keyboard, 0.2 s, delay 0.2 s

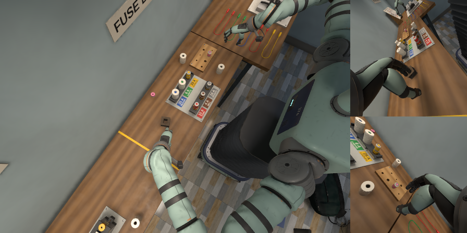R 306 708 627, 0 100 0, -93 0 37, 47, tips 12 10 105, 18 69 106, 3 69 106. L -18 742 119, 0 100 0, -16 0 -99, 47, tips 13 -9 104, 18 -69 105, 3 -69 105. Base. Camera 860, 2 95 30, 100 -2 0

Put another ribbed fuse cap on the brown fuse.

L> a6 f1 s37 q8
